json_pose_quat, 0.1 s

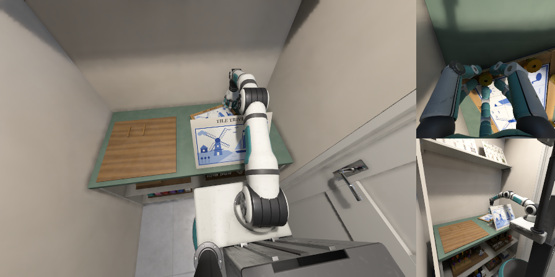R 779 -99 39, 0 0 -100, -56 83 0, 36, tips 0 -26 146, 24 -8 146, 15 21 146, -15 21 146, -24 -8 146. Base. Head -8 56. Camera 14 177 778, 55 -8 -83, -13 -99 0
{"arm": {"position": [0.779, -0.099, 0.039], "rotation": [0.000, -0.291, 0.957, -0.001], "gripper": 0.036, "thumb": [0.000, -0.026, 0.146], "index": [0.024, -0.008, 0.146], "middle": [0.015, 0.021, 0.146], "ring": [-0.015, 0.021, 0.146], "little": [-0.024, -0.008, 0.146]}, "base": [0.000, 0.000, 0.000], "head": [-0.135, 0.977]}

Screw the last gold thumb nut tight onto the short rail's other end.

{"arm": {"position": [0.779, -0.098, 0.038], "rotation": [0.000, -0.481, 0.876, -0.001], "gripper": 0.028, "thumb": [0.000, -0.022, 0.146], "index": [0.021, -0.007, 0.146], "middle": [0.013, 0.018, 0.146], "ring": [-0.013, 0.018, 0.146], "little": [-0.020, -0.007, 0.146]}, "head": [-0.136, 0.977]}
